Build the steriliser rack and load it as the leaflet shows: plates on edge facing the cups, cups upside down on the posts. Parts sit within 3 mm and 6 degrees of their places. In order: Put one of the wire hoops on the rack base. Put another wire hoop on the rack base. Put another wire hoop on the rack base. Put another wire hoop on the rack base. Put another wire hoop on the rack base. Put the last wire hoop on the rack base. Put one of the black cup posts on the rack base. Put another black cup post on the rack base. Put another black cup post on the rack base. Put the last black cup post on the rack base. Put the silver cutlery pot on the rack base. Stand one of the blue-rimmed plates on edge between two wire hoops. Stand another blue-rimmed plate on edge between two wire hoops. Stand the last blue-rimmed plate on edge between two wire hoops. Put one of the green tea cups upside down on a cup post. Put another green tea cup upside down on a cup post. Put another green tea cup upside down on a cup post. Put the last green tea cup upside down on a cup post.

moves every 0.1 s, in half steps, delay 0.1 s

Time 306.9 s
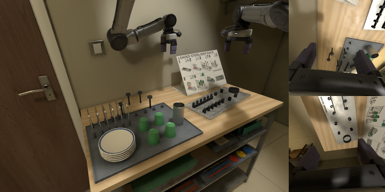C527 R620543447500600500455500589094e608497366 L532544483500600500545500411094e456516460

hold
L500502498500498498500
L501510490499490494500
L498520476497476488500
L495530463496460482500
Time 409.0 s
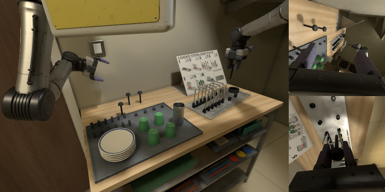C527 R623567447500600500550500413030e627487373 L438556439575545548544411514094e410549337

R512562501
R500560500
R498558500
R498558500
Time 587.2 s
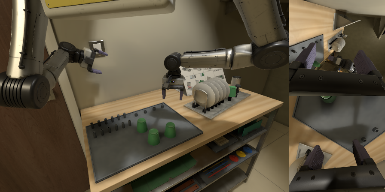C527 R524587403500600500404500527073e596527366 L437545439575545548544411514094e409539336

R403536459
R401536457
R401538457
R405536459e418538497
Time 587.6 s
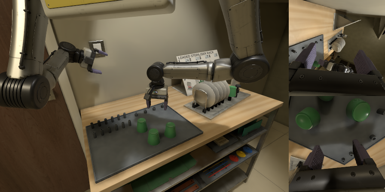C527 R504595394500600500404500527073e580538366 L437545439575545548544411514094e409539336

R423528467
R444520477
R471510487
R490504495
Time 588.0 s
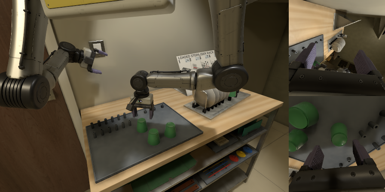C527 R488601387500600500404500527073e566545365 L437545439575545548544411514094e409539336

R500500500500500498500
hold
hold
R500514498
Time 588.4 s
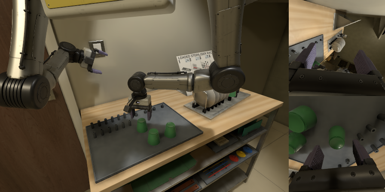C527 R487601387500600500404500527073e564545365 L437545439575545548544411514094e409539336

R502528498498500502500
R500540498
R500542500
R500538500
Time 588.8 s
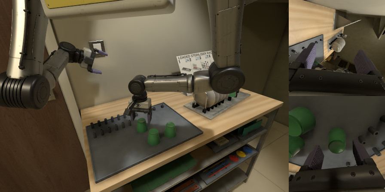C527 R487606386500600499404500527073e564545364 L437545439575545548544411514094e409539336

R500532500
R500518500
hold
hold
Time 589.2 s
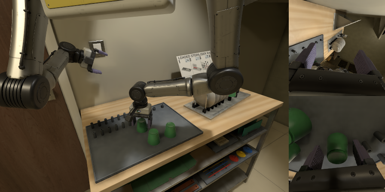C527 R487613386500600499404500527073e562546363 L437545439575545548544411514094e409539337

R500500500500500500460
R500500500500500500460
R500500500500500500460
R500500502500500500460
R500500500500500500460
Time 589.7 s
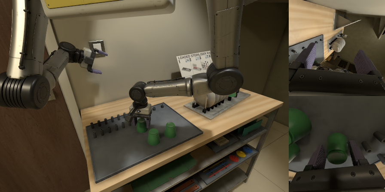C527 R487613386500600499404500527054e562546363 L437545439575545548544411514094e409539336

R500500500500500500460
R500500500500500500490
R500500500500500500490
R500500500500500500490
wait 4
R500476500e507496509
R504450502
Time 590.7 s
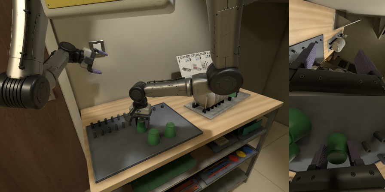C527 R487613386500600499404500527048e562546363 L437545439575545548544411514094e409539337

R521426516502506500500
R541418530500516500500
R562420544500522500500
R574428553500526500500e561472512
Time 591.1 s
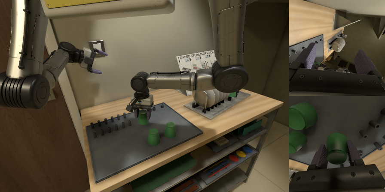C527 R490600389499600500405499532048e568544364 L437545439575545548544411514094e409539336

R579432557500528498500
R581432558500530498500
R579432555500530500500
R579432555500528500500
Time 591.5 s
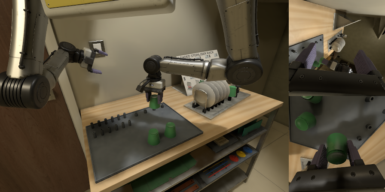C527 R506585400500600500413500549048e580538366 L437545439575545548544411514094e409538336

R577432557500528498500
R575434555500528498500e547466516
R562446544500522500500e541468514
R547460532500516500500
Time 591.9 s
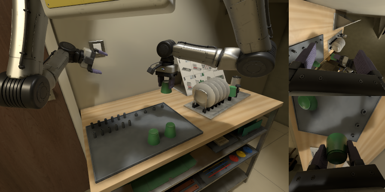C527 R522571411500600500425500566048e590532368 L437545439575545548544411514094e409539336

R524480518
hold
hold
R500500500
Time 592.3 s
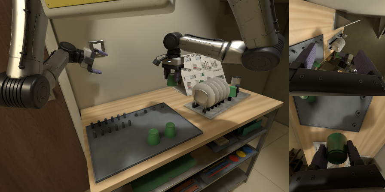C527 R528566416500600500430500571048e594528369 L437545439575545548544411514094e409539336

B500499500
R500500500500502500500 B505494500
B513485500
B523473500
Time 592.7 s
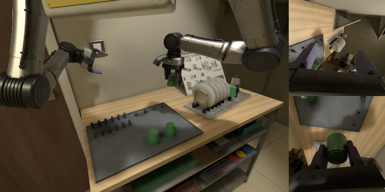C527 R529566416500600500430500571048e595528369 L438546439575545548544411514094e410539337

B532463500
B538455500
B541452500
B541452499
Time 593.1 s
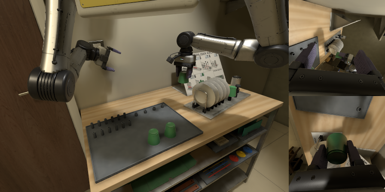C527 R548566426500600500430500572048e611529377 L457545449575545548544411514094e426539345

B539455499
B534460500
B526469500
B517480500
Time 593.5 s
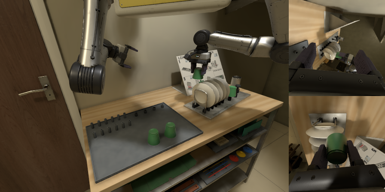C527 R569566436500600500430500572048e633529388 L479545459575545548544411514094e448539356

hold
hold
hold
hold
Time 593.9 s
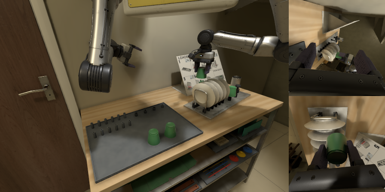C527 R573566438500600500430500572048e639529391 L482545461575545548544411514094e454539359

hold
hold
hold
R521500514500508500500
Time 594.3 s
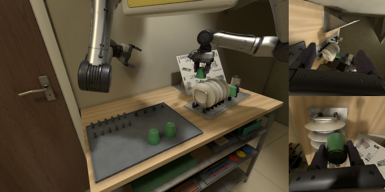C527 R573566438500600500430500572048e639529391 L482545461575545548544411514094e454539358

R543500530500516500500
R570500549500524500500
R583498560500530500500
R594498567500534500500
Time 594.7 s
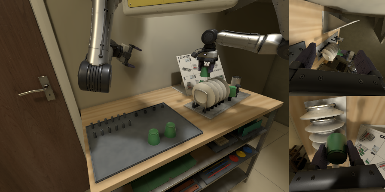C527 R583566445500600500440500580048e642526390 L482545461575545548544411514094e454539359

R596500567500534498500
R596502569502534498500
R592506567502534500500
R585518560500530500500e511484513
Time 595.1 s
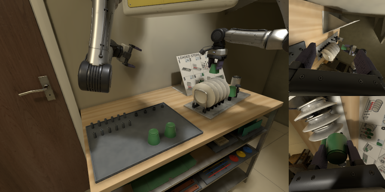C527 R602566459500600500461500592048e647521391 L482545461575545548544411514094e454539358

R570532549500526498500e503492514
R541546530500516498500
R517556512
R502560502
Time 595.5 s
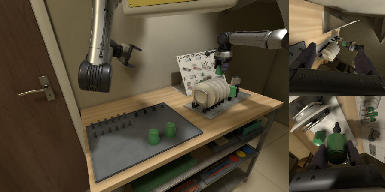C527 R614573467500600500475500597048e648520393 L482545461575545548544411514094e454538358

R498558500
R498554500
R500546498
R500528500
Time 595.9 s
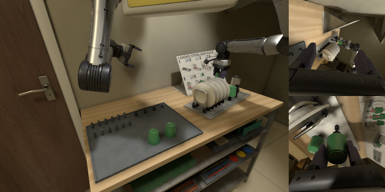C527 R614585467500600500475500597048e644523393 L482545461575545548544411514094e454538358

hold
R500500500
hold
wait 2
R498514500
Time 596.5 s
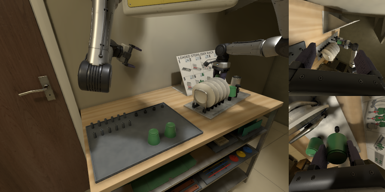C527 R614588467500600500475500597048e643525393 L482545461575545548544411514094e454538358

R496530500500500502500
R494544499
R498546502
R500544500
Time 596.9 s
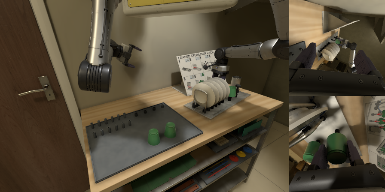C527 R614594467499600499475500597048e641526393 L482545461575545548544411514094e454538358

R500540500
R498530500
R500518500
hold
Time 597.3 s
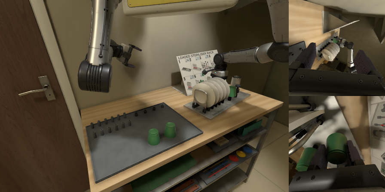C527 R613602467499600500475500597048e638529394 L482545461575545548544411514094e454538358

R500502500
hold
hold
hold
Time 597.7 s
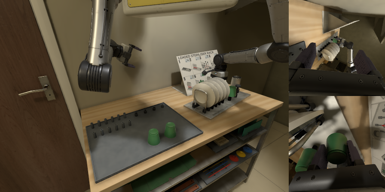C527 R614602467499600500475500597048e637529394 L482545461575545548544411514094e454538358

hold
R500500500500500500524
hold
hold
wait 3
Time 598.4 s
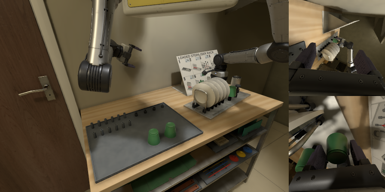C527 R614602467499600500475500597067e637529394 L482545461575545548544411514094e454538358

hold
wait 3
R500474500e516488497
R500446498
R498414496
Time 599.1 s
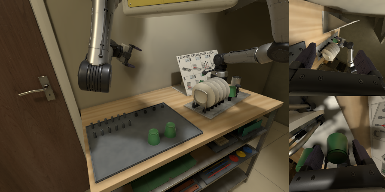C527 R613601467499600500475500597072e638528394 L482545461575545548544411514094e454538358

R491396491
R474392478
R459402460
R437438438500500500500e514494473
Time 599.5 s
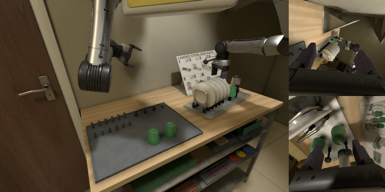C527 R611581465500600500475500597072e645523391 L482545461575545548544411514094e454539358

R424472425
R413494416
R411498416
R413500418
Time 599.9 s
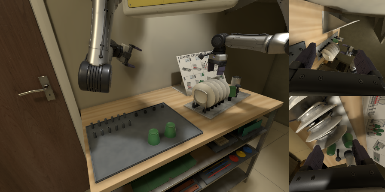C527 R597572451500600500475500597072e646524385 L482545461575545548544411514094e454539359

R413502418
R413502416e465530471
R413502416e462530472
R415504418
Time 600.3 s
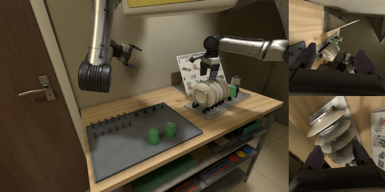C527 R579573434500600500475500597072e639531378 L482545461575545548544411514094e454539359

R415512418
R417526420
R421540422e447530461
R423548425e447526461
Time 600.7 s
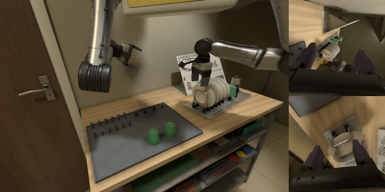C527 R562575417500600500475500597072e629538371 L482545461575545548544411514094e454539359

R423548425e445522461
R421548422e444520459
R421548422500500500500e441518461
R423550425e441516461
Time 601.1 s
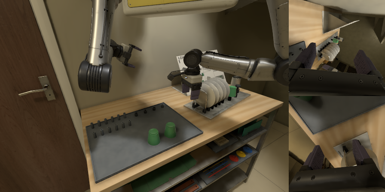C527 R546585401500600500475500597072e618542363 L482545461575545548544411514094e454539359

R423548425e439514462
R423548425e439512464
R424546427e439510466
R437540438e448506473
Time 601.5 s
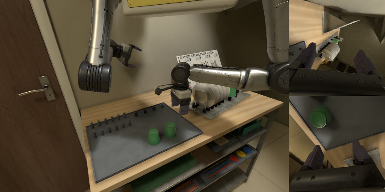C527 R530595386500600500475500597072e606545355 L482545461575545548544411514094e454539359

R454528454
R476516476
hold
hold
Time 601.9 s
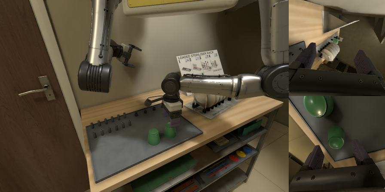C527 R520601376500600500475500597072e597546350 L482545461575545548544411514094e454539359

hold
hold
R502512500
R502526498
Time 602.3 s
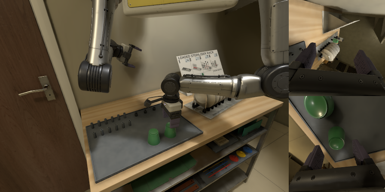C527 R520601376500600500475500597072e597546350 L482545461575545548544411514094e454539359

R502538498
R500542500
R500538500e495502510
R500532500e497502512
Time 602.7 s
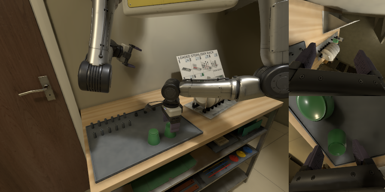C527 R520608375500600500475500597072e597546350 L482545461575545548544411514094e454539359

R500518500
R500508500
hold
R500500500500500500460
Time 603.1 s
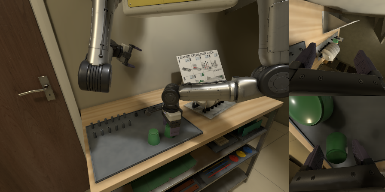C527 R520613376500600500475500597072e596547352 L482545461575545548544411514094e454538358

R500500500500500500460
R500500500500500500460
hold
R500500500500500500460
R500500500500500500460
